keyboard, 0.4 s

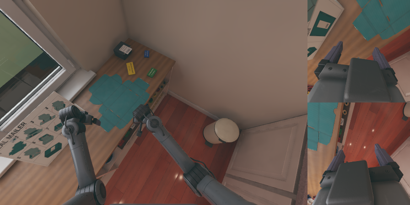R -57 791 172, 0 100 0, 100 0 0, 94. L -394 784 166, 0 100 0, 100 0 0, 94. Base. Head 0 69. Camera 1687, 0 93 36, 100 0 0

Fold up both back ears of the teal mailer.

B 82 -66 14.6
